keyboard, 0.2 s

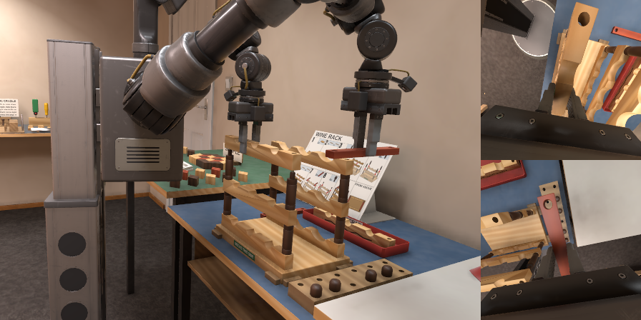R 257 114 784, 0 100 0, 49 0 -87, 23. L 30 163 1018, 0 100 0, 87 0 49, 24. Base. Camera 439, 1 19 98, 100 -5 0

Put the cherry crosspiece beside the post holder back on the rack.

R> x23 L> d1 f8 x24
